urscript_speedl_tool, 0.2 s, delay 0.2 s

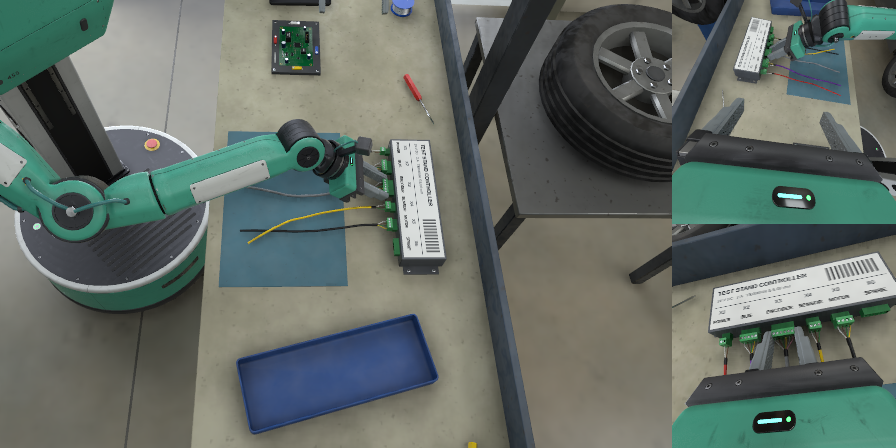R 161 909 550, 77 64 2, 3 1 -100, 30. L 94 735 844, 4 63 -77, -100 2 -4, 110. Camera 937, 7 89 45, 100 -8 0

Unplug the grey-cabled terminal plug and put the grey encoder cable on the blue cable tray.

speedl(in_tool([-0.005, 0.010, -0.003, 0.30, 0.00, -0.26]), a=5) # right
rq_move(253) # right
speedl(in_tool([0.000, 0.000, 0.000, 0.00, 0.00, 0.00]), a=5) # left
rq_move(0) # left
